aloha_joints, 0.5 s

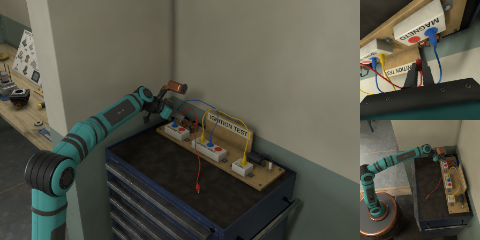R joints -19 9 86 -45 46 61, 891 170 121, 78 -27 -57, 34 94 3, 12. Camera -224 -867 991, 63 59 -50, 69 -73 1
[-0.336, 0.164, 1.502, -0.792, 0.796, 1.069, 0.11]

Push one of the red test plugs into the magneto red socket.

[-0.330, 0.163, 1.518, -0.838, 0.746, 1.066, 0.00]
